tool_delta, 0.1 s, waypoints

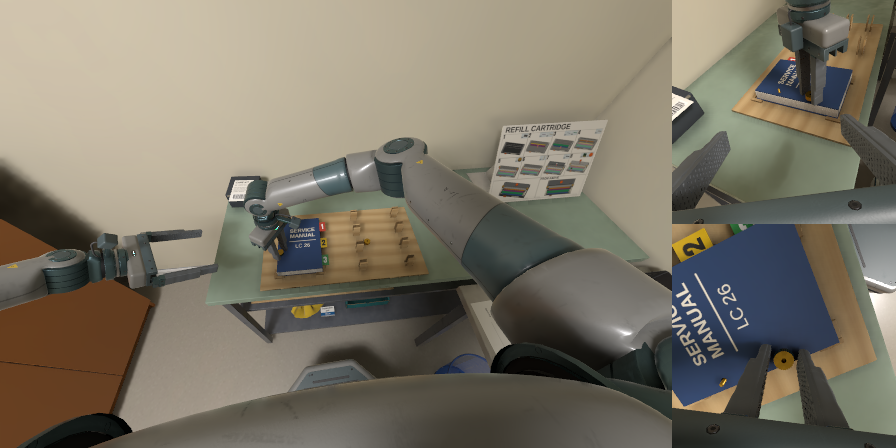R -184 682 395, 0 100 0, -45 0 -89, 31. L -367 572 337, 69 53 50, 59 0 -81, 128. Base. Head -8 53. Camera 737, 0 80 60, 100 0 0

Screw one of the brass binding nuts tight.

R500500499500500501488 L500500500500500500500 B500500500 E501499
